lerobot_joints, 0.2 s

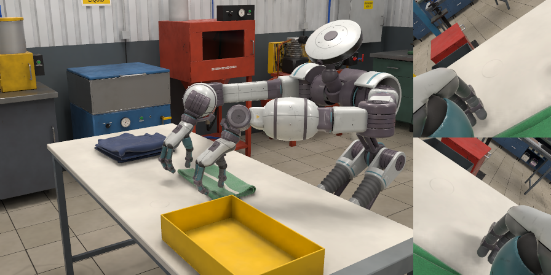R joints 125 29 -81 83 59 -79 56, 932 -64 54, -8 1 -100, 100 -4 -8, 47, tips 22 24 153, 30 92 154, 6 92 154. L joints 134 38 -95 83 72 -65 48, 941 171 53, -8 -1 -100, -100 4 8, 48, tips 22 -24 153, 30 -92 154, 6 -92 154. Torso joints 243. Base. Camera 1756 1369 658, -53 -80 -29, -83 56 -1
{"right_j1.pos": 124.7, "right_j2.pos": 29.0, "right_j3.pos": -80.6, "right_j4.pos": 82.7, "right_j5.pos": 59.4, "right_j6.pos": -78.6, "right_j7.pos": 56.3, "right_grip.pos": 40, "right_thumb_x.pos": 21.7, "right_thumb_y.pos": 24.2, "right_thumb_z.pos": 153.4, "right_index_x.pos": 29.8, "right_index_y.pos": 91.6, "right_index_z.pos": 154.3, "right_middle_x.pos": 5.8, "right_middle_y.pos": 91.7, "right_middle_z.pos": 154.4, "left_j1.pos": 133.8, "left_j2.pos": 38.4, "left_j3.pos": -95.0, "left_j4.pos": 82.9, "left_j5.pos": 71.6, "left_j6.pos": -65.5, "left_j7.pos": 47.6, "left_grip.pos": 40, "left_thumb_x.pos": 21.7, "left_thumb_y.pos": -24.0, "left_thumb_z.pos": 152.9, "left_index_x.pos": 29.5, "left_index_y.pos": -91.9, "left_index_z.pos": 154.4, "left_middle_x.pos": 5.5, "left_middle_y.pos": -91.8, "left_middle_z.pos": 154.5, "t1.pos": 242.6, "forward.pos": 0.0, "left.pos": 0.0, "turn_left.pos": 0.0}

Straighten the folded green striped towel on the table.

{"right_j1.pos": 125.1, "right_j2.pos": 29.4, "right_j3.pos": -80.4, "right_j4.pos": 83.8, "right_j5.pos": 58.6, "right_j6.pos": -78.4, "right_j7.pos": 56.6, "right_grip.pos": 40, "right_thumb_x.pos": 21.6, "right_thumb_y.pos": 23.9, "right_thumb_z.pos": 153.5, "right_index_x.pos": 29.8, "right_index_y.pos": 92.4, "right_index_z.pos": 154.2, "right_middle_x.pos": 5.9, "right_middle_y.pos": 92.1, "right_middle_z.pos": 154.3, "left_j1.pos": 134.3, "left_j2.pos": 38.7, "left_j3.pos": -94.8, "left_j4.pos": 83.9, "left_j5.pos": 70.3, "left_j6.pos": -65.5, "left_j7.pos": 48.6, "left_grip.pos": 40, "left_thumb_x.pos": 21.4, "left_thumb_y.pos": -23.6, "left_thumb_z.pos": 153.2, "left_index_x.pos": 29.2, "left_index_y.pos": -91.8, "left_index_z.pos": 154.2, "left_middle_x.pos": 5.5, "left_middle_y.pos": -91.7, "left_middle_z.pos": 154.5, "t1.pos": 242.6, "forward.pos": -0.1, "left.pos": 0.0, "turn_left.pos": 0.0}
